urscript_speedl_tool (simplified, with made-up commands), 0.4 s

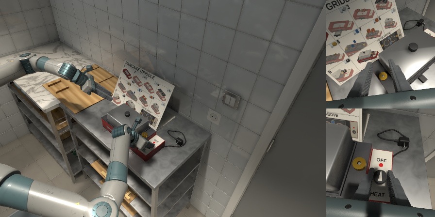R -26 905 780, 43 76 48, 74 0 -67, 33. L -261 775 1005, 67 71 21, 30 0 -95, 41. Base. Camera 981, 3 65 76, 100 -5 0

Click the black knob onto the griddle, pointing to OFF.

right: speedl(in_tool([-0.023, 0.000, 0.025, 0.00, 0.00, 0.00]), a=5)
right: rq_move(254)
left: speedl(in_tool([0.000, 0.000, -0.002, 0.00, 0.00, 0.00]), a=5)
left: rq_move(174)
set_base([0.000, 0.000, 0.000])
